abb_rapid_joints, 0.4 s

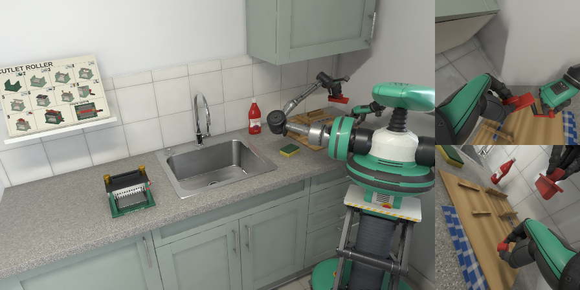R joints 108 5 -97 69 123 -36 -42, 546 213 991, 19 27 -94, -1 96 27, 6, tips 17 31 124, 16 60 125, 6 45 62, -10 43 56, -22 42 51. L joints 109 89 -67 123 81 -64 43, 499 307 1168, 38 -20 -90, -93 -5 -38, 8, tips 16 -34 124, 22 -56 126, 5 -57 125, -11 -46 119, -28 -52 110. Torso joints 211. Base. Camera -1304 28 1805, 76 46 -47, 48 -87 -7
T_ROB_R: MoveAbsJ [107.5,5.4,-97.4,69.1,122.6,-36.3,-42.1], vmax, fine, tool0;
T_ROB_R: g_MoveTo 6.5;
T_ROB_R: Set_thumb [16.6,30.8,124.0];
T_ROB_R: Set_index [15.6,59.6,125.3];
T_ROB_R: Set_middle [6.1,44.9,62.3];
T_ROB_R: Set_ring [-9.7,42.7,55.7];
T_ROB_R: Set_little [-21.9,41.9,50.8];
T_ROB_L: MoveAbsJ [109.4,88.9,-66.7,122.6,80.9,-63.7,42.9], vmax, fine, tool0;
T_ROB_L: g_MoveTo 7.7;
T_ROB_L: Set_thumb [16.4,-33.9,123.8];
T_ROB_L: Set_index [21.9,-56.3,125.9];
T_ROB_L: Set_middle [5.3,-56.9,125.2];
T_ROB_L: Set_ring [-11.1,-45.5,118.9];
T_ROB_L: Set_little [-27.9,-52.4,109.6];
Set_torso [210.8];
Set_base [0.0,0.0,0.0];

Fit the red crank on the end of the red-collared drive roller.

T_ROB_R: MoveAbsJ [112.9,5.3,-101.6,70.5,123.5,-34.6,-20.2], vmax, fine, tool0;
T_ROB_R: g_MoveTo 0.0;
T_ROB_R: Set_thumb [21.2,68.6,105.0];
T_ROB_R: Set_index [22.6,24.1,106.1];
T_ROB_R: Set_middle [6.0,45.0,62.2];
T_ROB_R: Set_ring [-9.8,42.9,55.4];
T_ROB_R: Set_little [-21.4,41.3,51.6];
T_ROB_L: g_MoveTo 0.0;
T_ROB_L: Set_thumb [19.1,-68.0,107.7];
T_ROB_L: Set_index [19.1,-32.8,114.8];
T_ROB_L: Set_middle [5.2,-45.4,119.6];
T_ROB_L: Set_ring [-10.8,-44.1,118.1];
T_ROB_L: Set_little [-27.8,-52.4,109.6];
Set_base [0.0,0.1,0.0];
